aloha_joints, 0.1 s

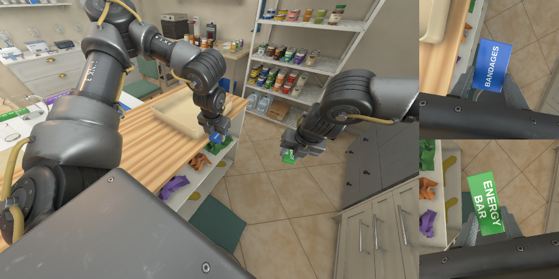R joints 111 5 -107 97 -69 5 -10, 551 -23 130, 25 6 -97, 21 -98 0, 39. L joints 122 37 -117 130 -69 0 1, 473 250 141, 26 1 -97, 2 -100 0, 49. Torso joints 689. Base. Head 34 46. Camera 118 45 546, 57 39 -72, 56 -83 0
[2.125, 0.643, -2.038, 2.277, -1.211, -0.004, 0.024, 0.45, 1.940, 0.080, -1.875, 1.687, -1.210, 0.079, -0.166, 0.36, 0.689, 0.000, 0.000, 0.000, 0.593, 0.804]

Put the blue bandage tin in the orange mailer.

[2.125, 0.645, -2.038, 2.277, -1.211, -0.005, 0.022, 0.42, 1.940, 0.079, -1.875, 1.686, -1.211, 0.079, -0.166, 0.32, 0.689, -0.063, 0.001, -0.043, 0.593, 0.804]
